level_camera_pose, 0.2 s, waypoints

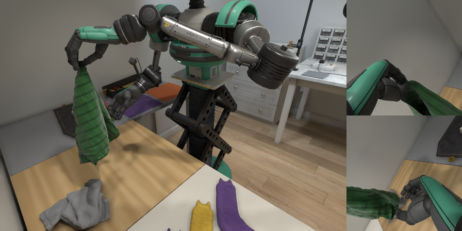R -230 353 660, -12 30 -95, -90 36 23, 34, tips 15 22 124, 21 72 125, 4 71 125, -12 72 122, -28 74 109. L -253 137 533, -57 82 -7, 82 57 9, 0, tips 15 -48 121, 18 -59 125, 4 -57 125, -12 -52 122, -28 -53 109. Base. Camera 1330, -2 50 87, 100 5 0
R443588415488530405410536523034t500500500i500500500m500500500r500500500l500500500 L437534383443582493582557509000t500500500i500500500m500500500r500500500l500500500 B500500500

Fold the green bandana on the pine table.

R441588412488530405410536523032t500502500i500499501m500499501r500497500l500498500 Lt506471482i502524490m501511494
